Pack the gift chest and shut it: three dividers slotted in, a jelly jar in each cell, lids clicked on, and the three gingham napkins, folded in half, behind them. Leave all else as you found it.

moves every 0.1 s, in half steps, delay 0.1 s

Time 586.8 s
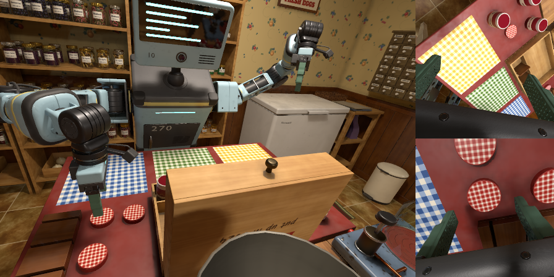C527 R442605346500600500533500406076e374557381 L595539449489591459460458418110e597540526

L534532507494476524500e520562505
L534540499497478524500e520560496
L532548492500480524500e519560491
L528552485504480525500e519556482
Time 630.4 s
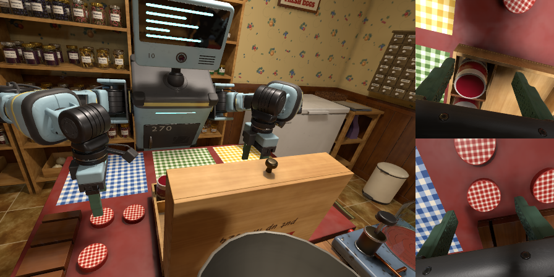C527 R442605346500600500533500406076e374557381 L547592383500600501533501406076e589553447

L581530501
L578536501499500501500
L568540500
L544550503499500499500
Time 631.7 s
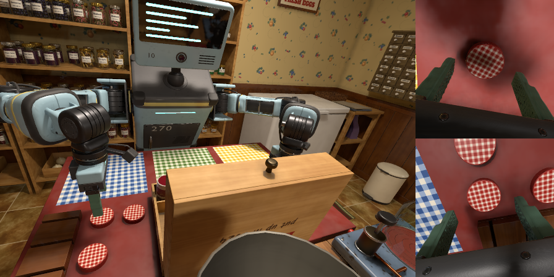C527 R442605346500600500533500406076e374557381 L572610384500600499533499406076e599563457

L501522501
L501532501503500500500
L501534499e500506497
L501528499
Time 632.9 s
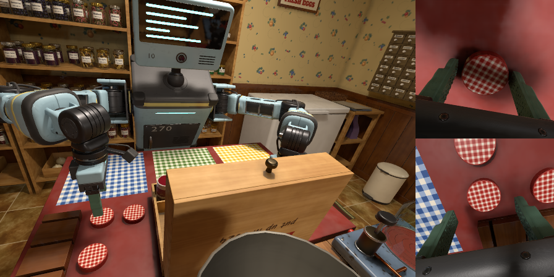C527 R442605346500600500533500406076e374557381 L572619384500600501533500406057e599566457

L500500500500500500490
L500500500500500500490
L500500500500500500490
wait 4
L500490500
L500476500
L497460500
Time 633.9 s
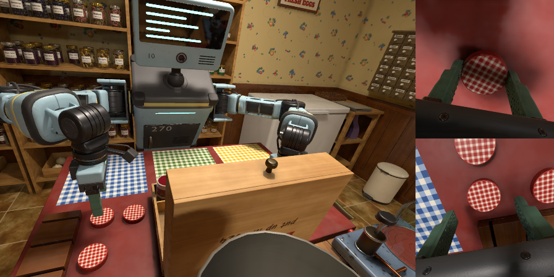C527 R442605346500600500533500406076e374557381 L572617384500600501533500406056e599565457

L492446500
L482438499
L473434500
L466432501
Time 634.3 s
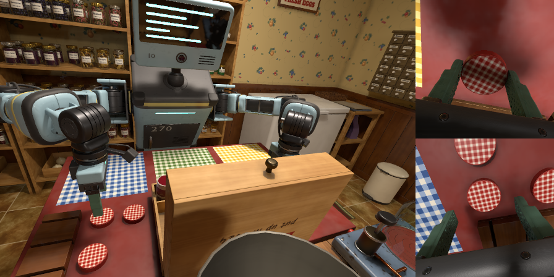C527 R442605346500600500533500406076e374557381 L569603384500600500533500406056e597559455

L463434501
L458440502e481464485
L453450500
L442466501
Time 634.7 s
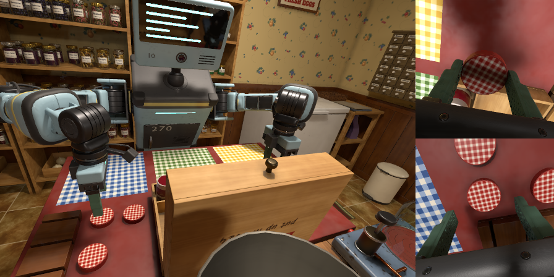C527 R442605346500600500533500406076e374557381 L561591384500600500533500406056e594554453

L432482500499502501500
L426490500
L426492497
L430496496
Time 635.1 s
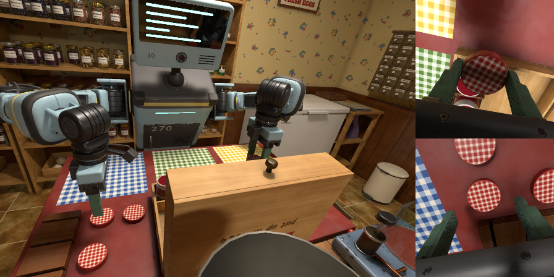C527 R442605346500600500533500406076e374557381 L546587384500600500533500405056e589550448

L442502492
L457506493e479494481
L473506494e485496486
L487504496e493498493
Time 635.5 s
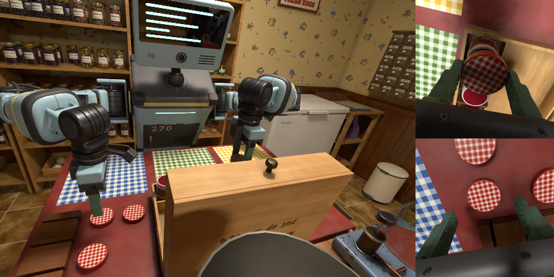C527 R442605346500600500533500406076e374557381 L534588383500600500533500405056e583548441

hold
hold
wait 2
L500502500
L501506501
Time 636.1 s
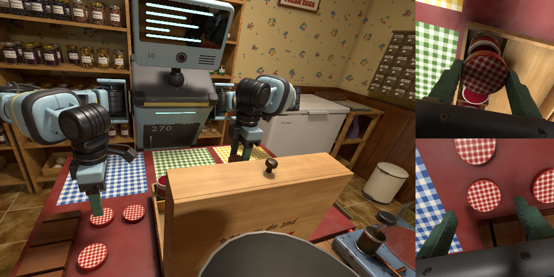C527 R442605346500600500533500406076e374557381 L533588383500600500533500405056e583548441

L501510501501500501500
L500512500
L500512500
L500512500
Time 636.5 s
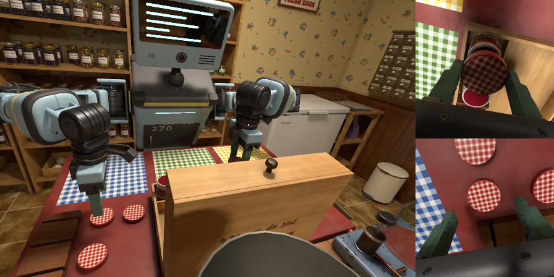C527 R442605346500600500533500406076e374557381 L533590383499600500533500405056e583549441

L500512500
L500512500
L500510500
L500510500
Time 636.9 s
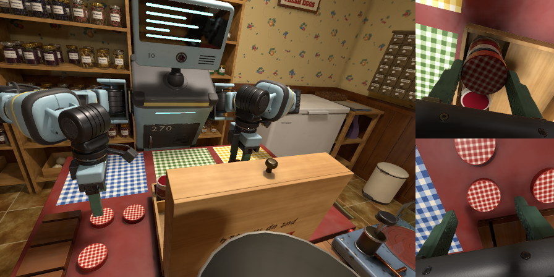C527 R442605346500600500533500406076e374557381 L533593383499600500533500405056e584551441

L500512500
L499512501
L500512500
L500510500
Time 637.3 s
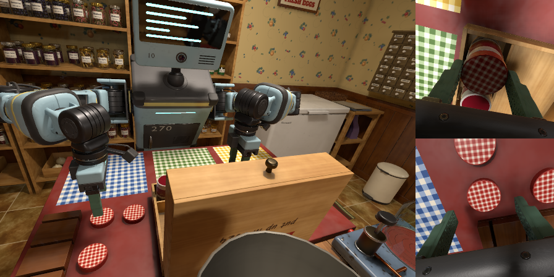C527 R442605346500600500533500406076e374557381 L533595383499600500532500405056e584552441

L500510500
L500512500
L500514500
L500514500
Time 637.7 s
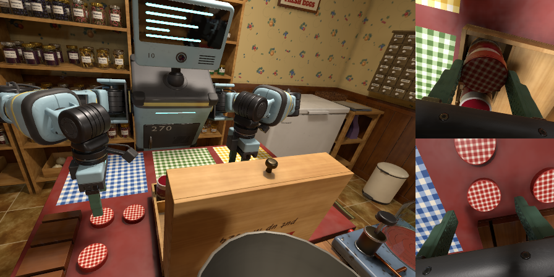C527 R441605346500600500533500406076e374557381 L533598383499600500532500405056e584553441

L500510500
L500500500
hold
hold
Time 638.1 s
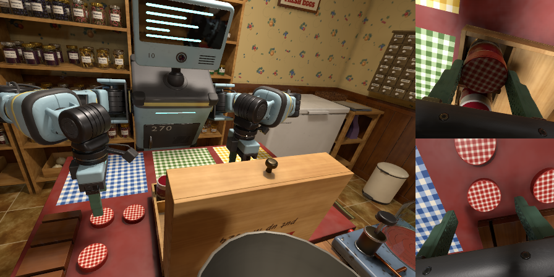C527 R442605346500600500533500406076e374557381 L533598383499600500533500405056e585554441

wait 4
L500502500
L500504500
L500504500
L500506500
L500508500
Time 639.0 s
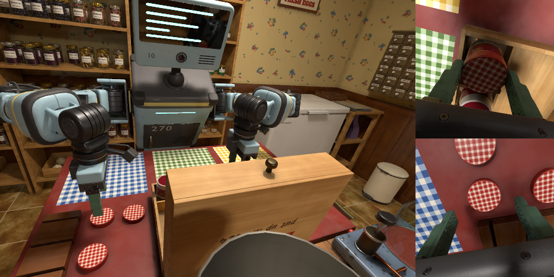C527 R442605346500600500533500406076e374557381 L533599383499600500532500405056e585554441

L500508500
L500510500
L500512500
L500512500
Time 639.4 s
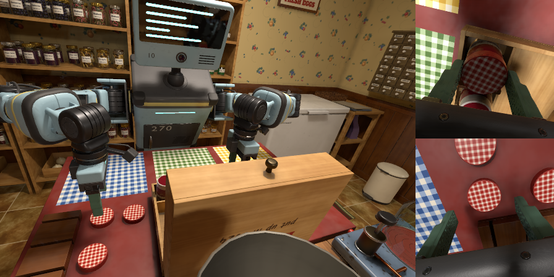C527 R442605346500600500533500406076e374557381 L533599383499600500532500405056e585554441

L500514500
hold
hold
L499510499
L499504499
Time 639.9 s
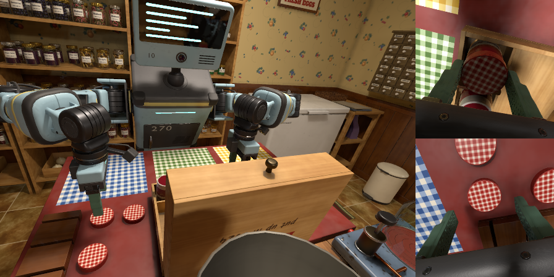C527 R442605346500600500533500406076e374557381 L533599383499600499533500405056e585554441

L499498499
L499494499
hold
hold
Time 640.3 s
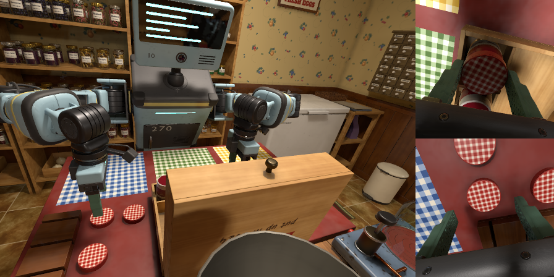C527 R441605346500600500533500406076e374557381 L533599383499600500532500405056e584554440

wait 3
L500500500
L500502500
hold
hold
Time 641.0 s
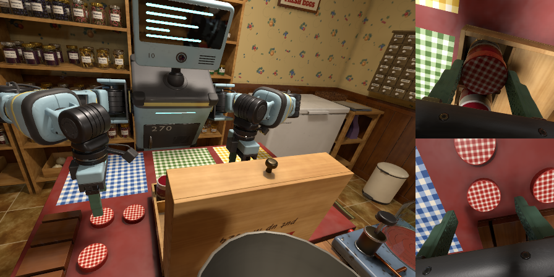C527 R442605346500600500533500406076e374557381 L533599383499600500532500405056e584554440

hold
R500500500500500500494 L501500501500500500514
hold
hold
hold
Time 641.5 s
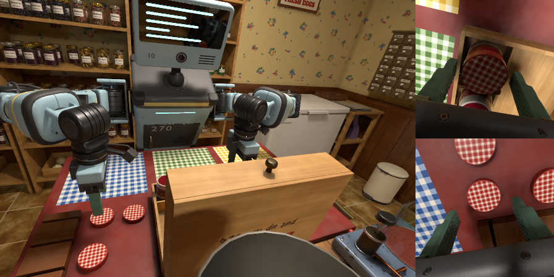C527 R442605346500600500533500406070e374557381 L533599383499600500532500405070e585554441

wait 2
R500502500 L500492500
R500504500 L500482500
R497508500 L499468501
R497514500 L500454506
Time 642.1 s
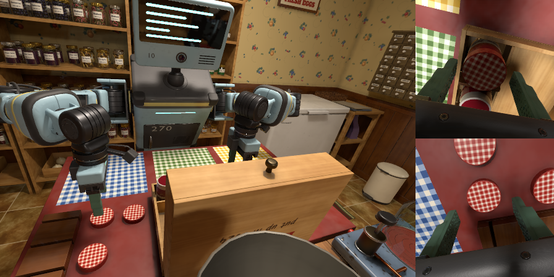C527 R441606346500600500533500406070e374557381 L533595383499600500533500405070e584553441

R499518499 L507456522
R499520499 L516474547
R499520501 L524488566
R499520501 L527494574
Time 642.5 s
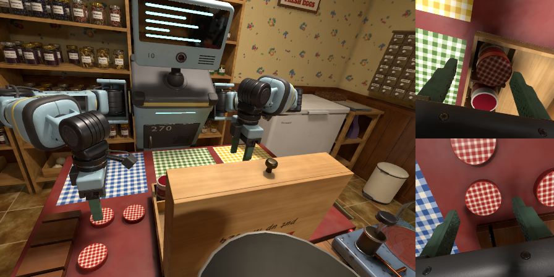C527 R441609345500600500533500406070e373559381 L536588390499600500533500405070e587550444

R499520499 L527498577501498499500e539496558
R499522499 L529498578
R499522501 L527498577
R500520500 L527498577
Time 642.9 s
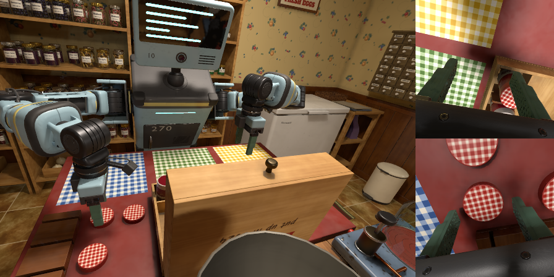C527 R441615346500600500533500406070e373562381 L542588409500600500533500406070e598551461

R500518500 L525498573
R500518500 L524498566
R499516499 L519498553
R499512499 L513498539
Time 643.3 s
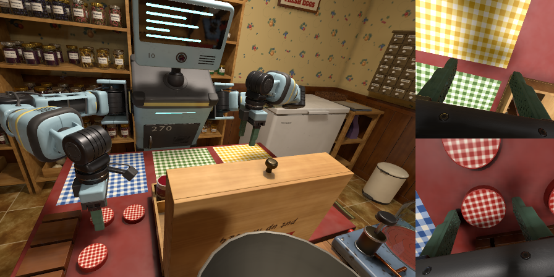C527 R441618346500600500533500406070e372563381 L547587422500600500533500406070e603553471

R500506500 L507500522
L503500508
hold
L500500500500500500500
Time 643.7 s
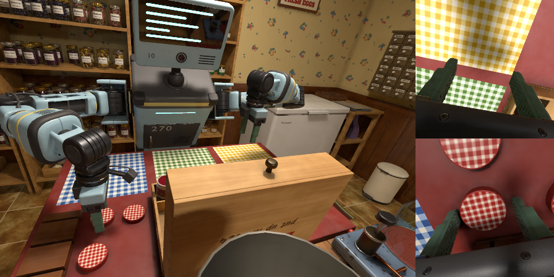C527 R441619346500600500533500406070e372564380 L549587427500600500533500406070e604554476

hold
R500500500500500500460
R500500500500502500460
R500500500500502500460
R500500500500500500490
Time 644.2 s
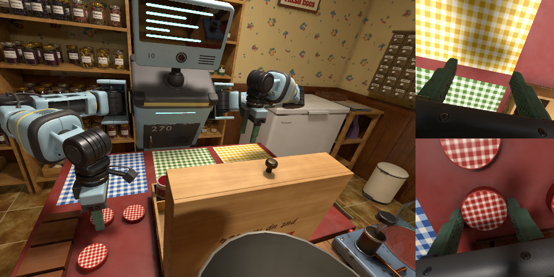C527 R441619346500600500533500405057e372564380 L549587427500600500533500406070e604554476

R500500500500500500490
R500500500500500500490
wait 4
R500486500
R500472500
R504454501
